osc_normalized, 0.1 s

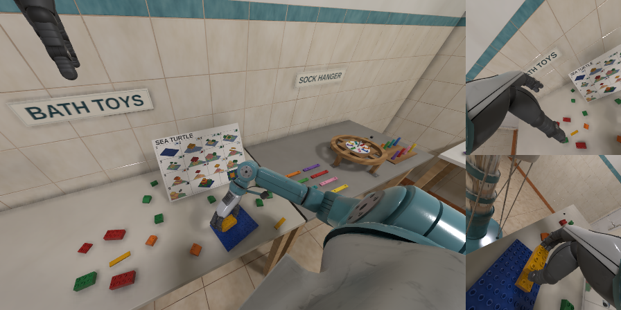R 364 -235 72, 1 0 -100, 3 100 0, 57, tips 15 12 125, 23 84 126, 7 84 125. L 472 -32 598, 0 0 -100, -100 0 0, 96, tips 15 12 123, 21 -106 124, 4 -106 125. Base. Camera 110 -55 634, 61 -50 -62, -63 -77 0

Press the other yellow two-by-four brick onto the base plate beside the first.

[-0.028, -0.025, -0.029, -0.002, 0.002, 0.007, 0.12, 0.000, 0.000, 0.000, 0.000, 0.000, 0.000, 0.000, 0.000, 0.000, 0.000, 0.000, 0.000, 0.000, 0.000, 0.000, -1.00, 0.000, 0.000, 0.000, 0.000, 0.000, 0.000, 0.000, 0.000, 0.000, 0.000, 0.000, 0.000]
